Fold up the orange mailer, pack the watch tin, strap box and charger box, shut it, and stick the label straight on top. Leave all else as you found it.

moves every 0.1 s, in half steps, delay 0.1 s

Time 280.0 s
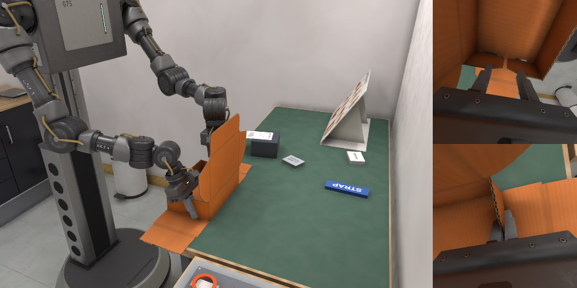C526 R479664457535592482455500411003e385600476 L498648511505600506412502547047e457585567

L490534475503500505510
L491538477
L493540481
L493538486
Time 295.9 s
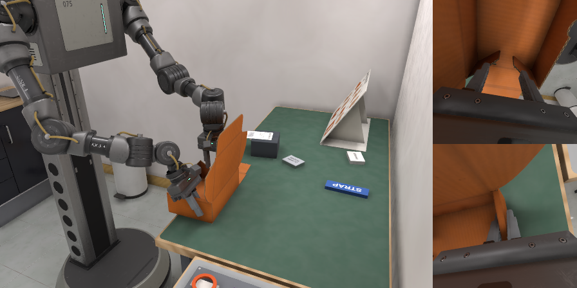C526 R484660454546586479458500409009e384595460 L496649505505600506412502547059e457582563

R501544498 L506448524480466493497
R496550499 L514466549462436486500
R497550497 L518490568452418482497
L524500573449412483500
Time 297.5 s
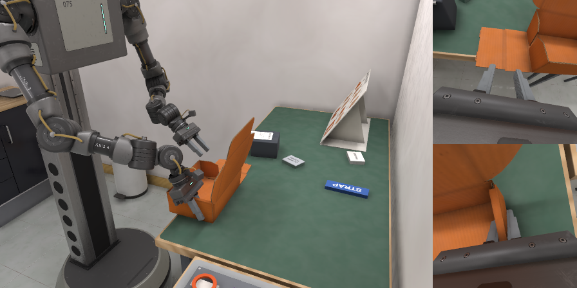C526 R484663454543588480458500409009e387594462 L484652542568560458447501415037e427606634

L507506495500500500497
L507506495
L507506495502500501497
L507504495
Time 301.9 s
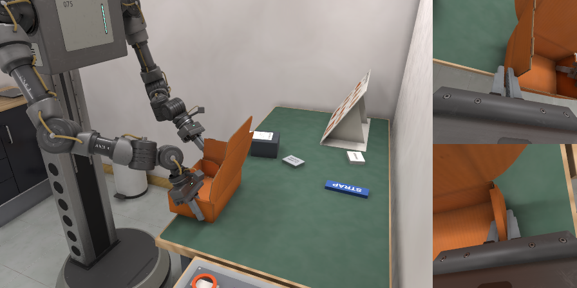C526 R484663454543588481457501410009e387594462 L489642523558567454458477412008e431608619

L528466495480506530506e532490509
L550478485488508529500e560484473
L571492479498510527507
L583500471505512525500
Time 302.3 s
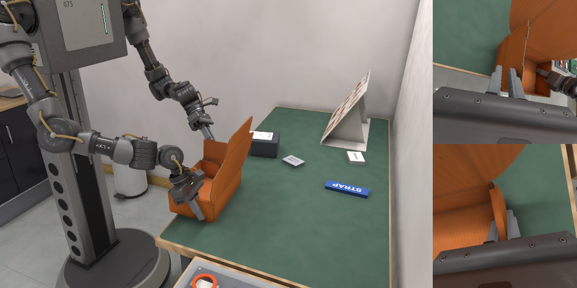C526 R484663455543588481458500409009e387594462 L494634523544569443461458418014e437606621

L577504463507512522514
L557510454507510519500
L527520450504508514519
L504530446498504509500
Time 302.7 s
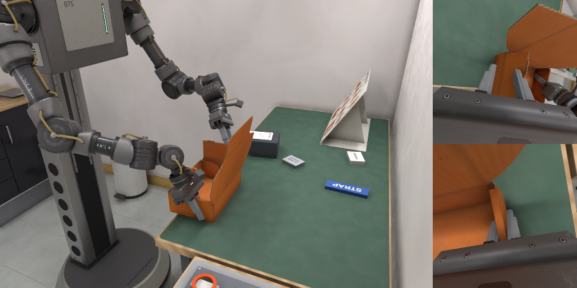C526 R484663455542588480458500409009e387594462 L510634516527577442462453420034e454599606

L489540448493500505510
L484546454493500505500
L484546463500500500500
L489540472515500492500
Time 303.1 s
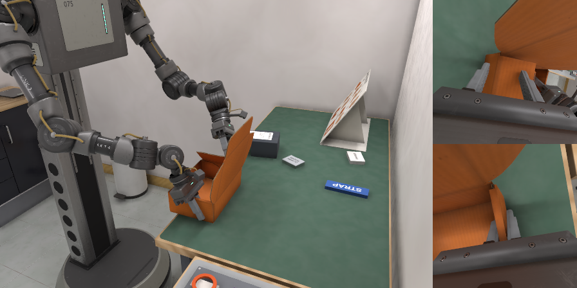C526 R484663454542588480458500409009e387594462 L509640507522576439463449422059e455598598

L493538481530500486500
L497534485540500481500
L499536492541500480493
L501538498541500477500
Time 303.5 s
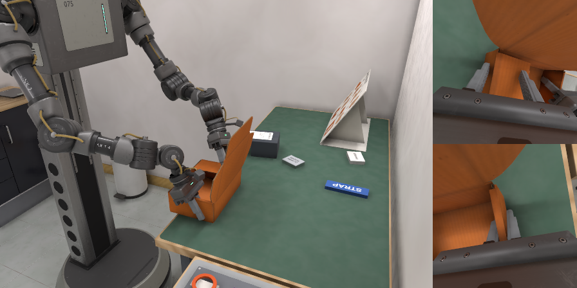C526 R484663454542588480458500409009e387594462 L507649502528583453460466415058e455597593

L503544503537498479484
L506540508531498482500
L508536509522500487472
L509530511509500492500
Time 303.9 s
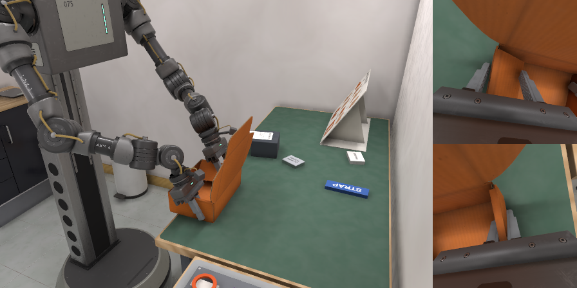C526 R484663455542588480458500409009e387594462 L507656502542587475458495410059e458593586

L508522512501500496460
L511514512500500497465
L511506509500500500464
L509504508
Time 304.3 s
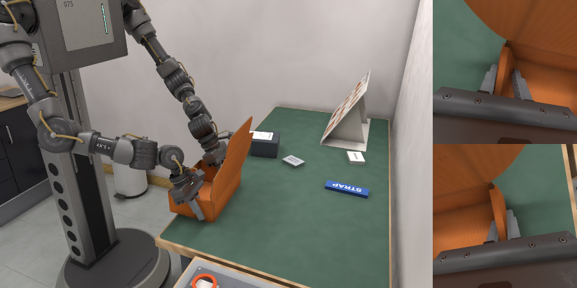C526 R484663455543588481458500409009e387594462 L508660505546586478458500409027e459593587

L508502506
L506500502
L503498497
hold
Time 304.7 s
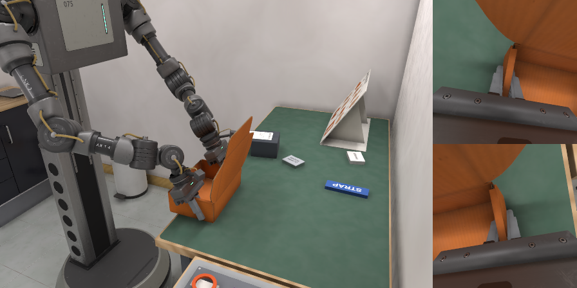C526 R484663455542588480458500409009e387594462 L509660507545587479458500409009e459593588

hold
hold
hold
L501512496499502502507
L501524496e504496495
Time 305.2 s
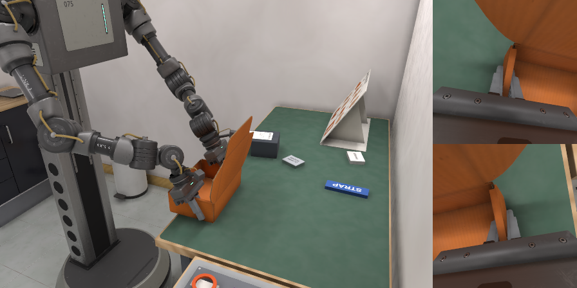C526 R484663455543588480458500409009e387594462 L509659506546586479458501409009e459593588

L501534496
L501546496
L501556498
L501560498
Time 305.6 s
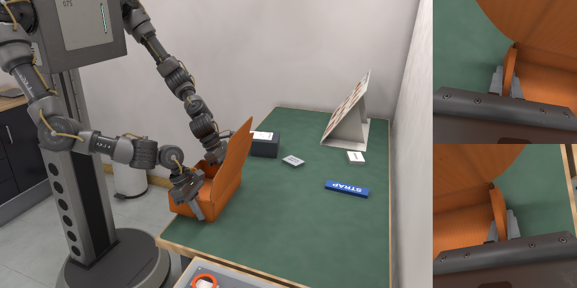C526 R484663454543588480458500409009e388594462 L509661506546586479458500409010e460592587

L500552500
hold
hold
hold
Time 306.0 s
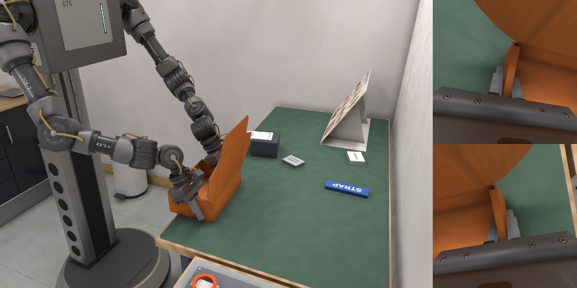C526 R484663454543588480457500410009e388594462 L509663506544588480457500409009e460591585

R504514498498498496500 L505524497500500497490
R507504498500500500500 L508506497500500500500
R512500495 L515500495
R521498491 L522496490
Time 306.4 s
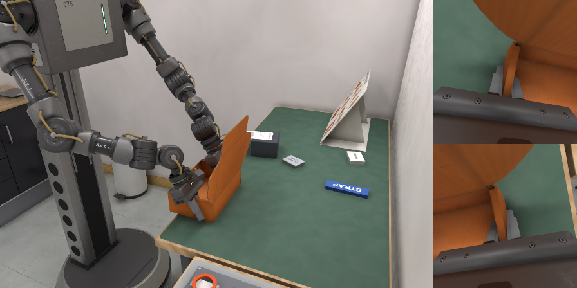C526 R484663454542588480457500410009e387595462 L509663506543588480457500410009e459592586

R533496486 L531496485
R542498481 L541498480
R538502483 L538502480
R523506488 L523506488
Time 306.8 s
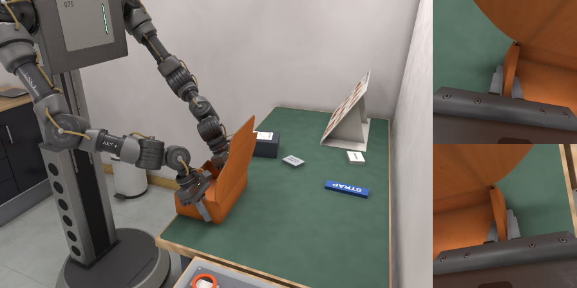C526 R491663451543588480457500410009e394591463 L516663503544588479457500410009e462589581

R511504496 L510504495
L503502500
hold
hold
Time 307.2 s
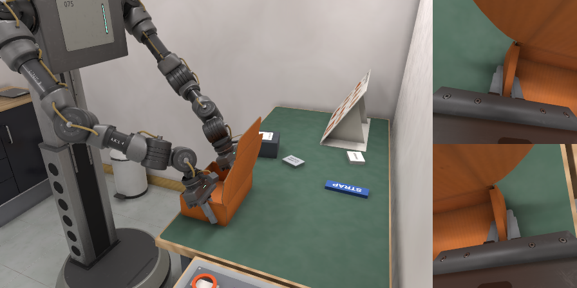C526 R494663450542588480457500410009e399588464 L519663502543588480458500409009e462586577

R500500500500500500500
hold
R500500500
hold
R500500500500500500525 L501502498500500497525
hold
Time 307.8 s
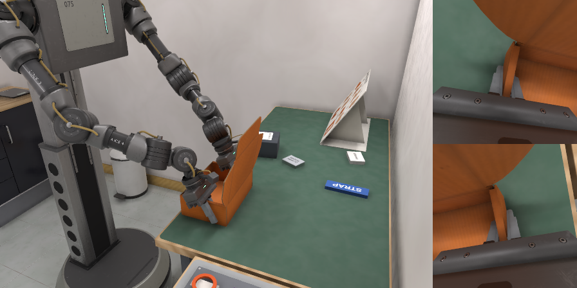C526 R494663450542588480457500410009e399588464 L519663502543588480457500409009e462586577

hold
hold
hold
hold
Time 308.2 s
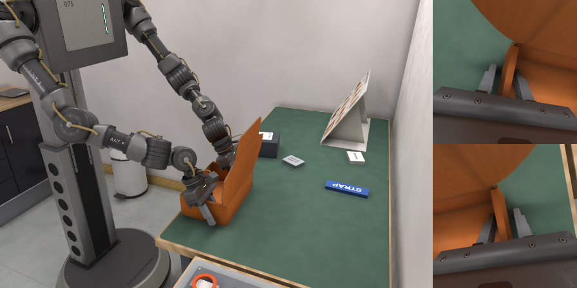C526 R494663450542589480457500410034e399588464 L519663502544588480457500410034e462586577

R500502500498500499500 L502502501
R494480500493500486500 L493480505493500486500
R482452506487500473500 L482448508488500471500
R468424512483500464500 L469420515483500462500
R460404519481500460500 L458398519480500459500
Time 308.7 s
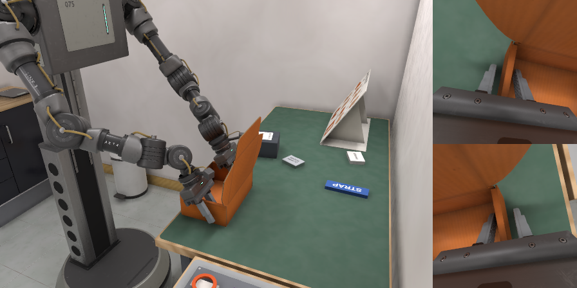C526 R493659450550583476457500410034e390592461 L518658502552582476457501410034e462589585

R450398518486502470500 L456402536488500471500
R441404513494502492500 L473416556504500495500
R435428502500498506500 L496438573514498512500e501508567
R424464493506490505500 L512460584516498519500e465530559
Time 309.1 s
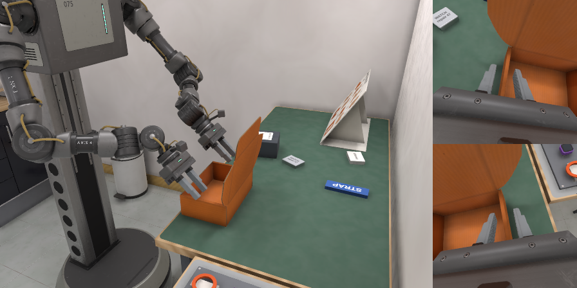C526 R483638453564571469456499410034e372596452 L510638509565570471457502410034e468589602

R411490490510482501500 L519474595514500520500
R408502497500476484500 L522484603508500518500
R408512506487474466500e355498481 L528490608502500513500
R430512508485478466500e380498495 L536498615496498505500
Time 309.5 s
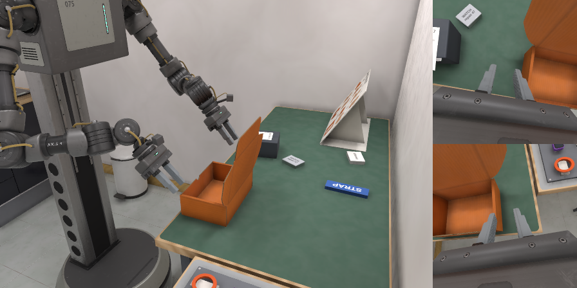C526 R466634452568571478467503406034e352598449 L513632528555581477457504410034e456598612

R464506506490490481500e438500505 L541502624491496495500
L543508631486494485500
L540512632483492477500
L531514629482488469500e459472646
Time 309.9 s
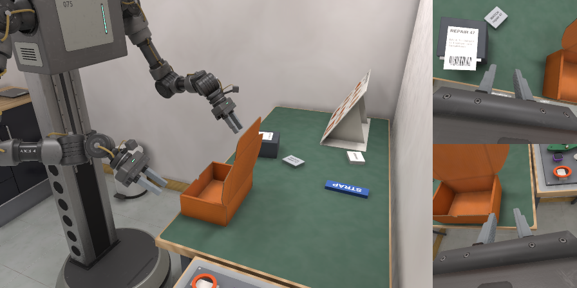C526 R456635453580557481476501403034e337598448 L519632550555579475458500409034e442603627

R498500499 L519512619486486461500e438480613
L508510599491484461500e436488572
L502504557e461494533
L503504518499496492500e485500505
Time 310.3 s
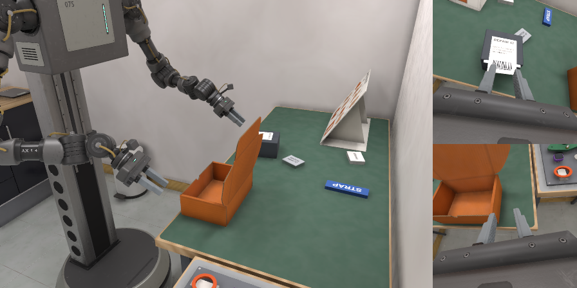C526 R456635454580558481476500403034e337598448 L525635578575559472466499406034e432598651

Le498504496
hold
hold
L497498500
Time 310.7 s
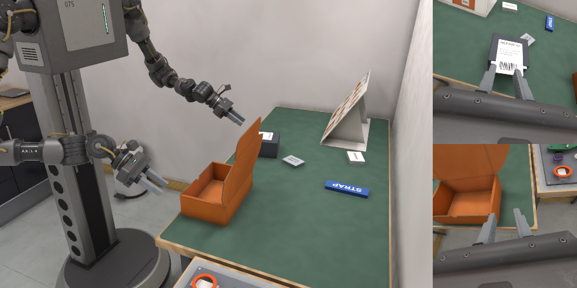C526 R457636453579558481476500403034e337598449 L526636580578557473468500405034e431598652

R496498502 L494498500
R496496502 L494498500
R495496503 L494496500
hold
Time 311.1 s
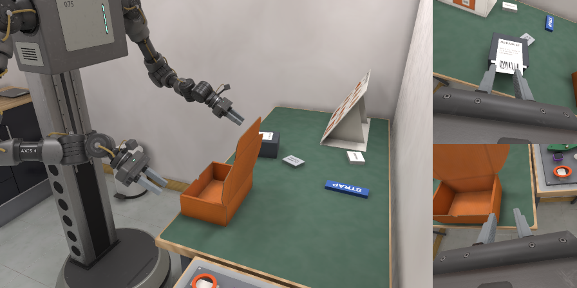C526 R456635454579558481476500403034e336598448 L525635580578557473468500405034e430598652

hold
hold
L500500500
R500500500 B501500498
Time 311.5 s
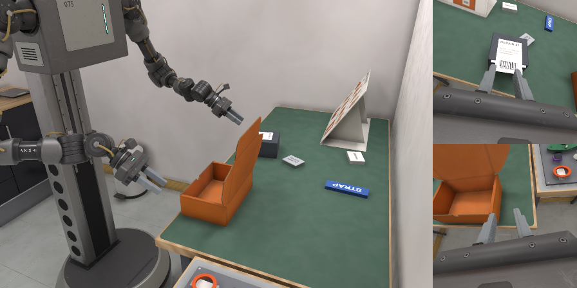C526 R456635454579558481476500403034e336598448 L524635580578556473468500405034e430598653

B508500488
B520499471
R501502496 L504502495 B532499453
R505506491 L508504491 B541498442
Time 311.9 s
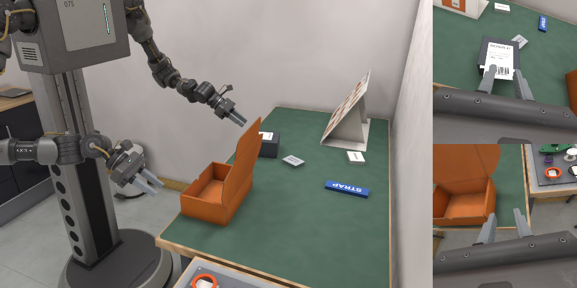C526 R453634447578557476471500404034e335598448 L529634569577556469462500407034e436598648

L506506490 B542498440
B538498445
B530499457
B517499476
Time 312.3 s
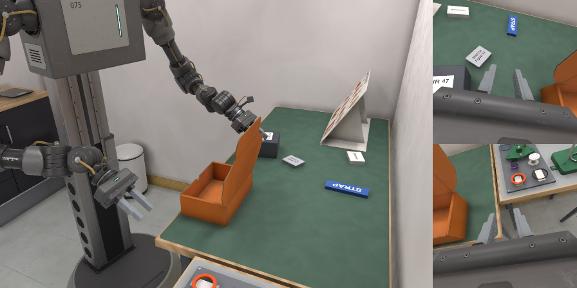C526 R448636422573558464455500411034e330598444 L543636530570557457448500415034e464598624

L495496509
R499496507
L499496507
hold
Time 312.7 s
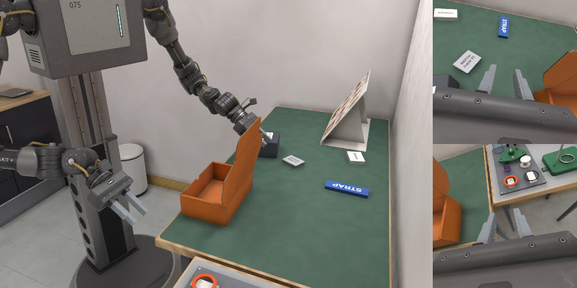C526 R446635420572558462453500412034e329598444 L544635525569556455445500416034e470598618

hold
hold
hold
hold
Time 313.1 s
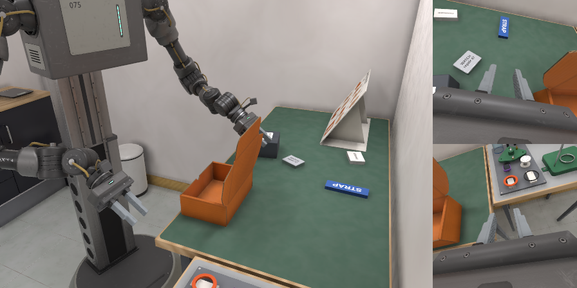C526 R446635419572558462453500412034e329598444 L544635525569557455445500416034e470598618

L531490534526494506519
L562486563554488514536e558482481
L583496566566488522500e543506434
L581520556566492530539e530524388
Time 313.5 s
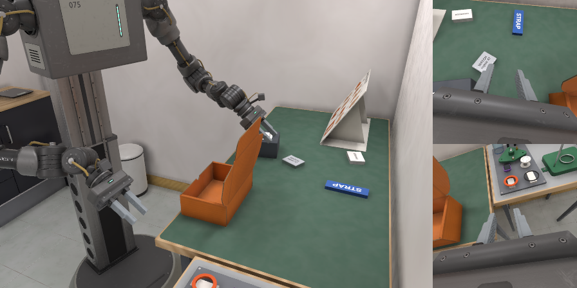C526 R446635420572557462453500412034e329598444 L550633531568566469448513415042e476596617

L569528536550504537500
L556530514530516544500
L544538501517524548500
L541546498507528548500
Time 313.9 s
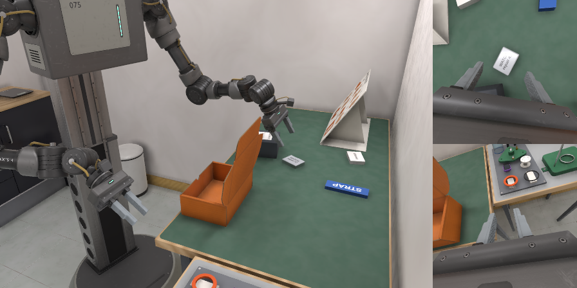C526 R446635419572558462453500412034e329598444 L566639539544590495438526426081e480601590

L540558505492532546500e573452421
L530558508485530539500e570448452
L515534505489518522500
L504508501
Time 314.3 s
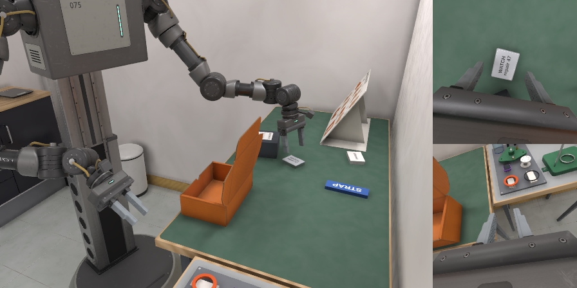C526 R446635419572558462453500412034e329598444 L574650540513598484419501441081e494592572

L497498500500500500500
hold
hold
L502502501
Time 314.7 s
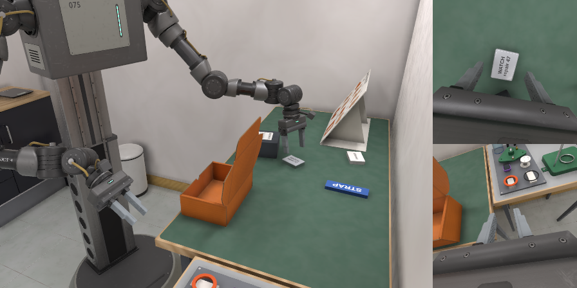C526 R446635419572558462453500412034e329598444 L574650540512598483419500442081e497590572

hold
L503502503
L503502503
hold
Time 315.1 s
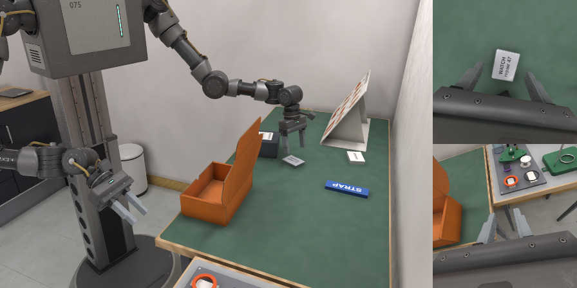C526 R446635419572558462453500412034e329598444 L574651540512598483419500442081e497590572

hold
L497526497
L495552493500498500497
L494562495
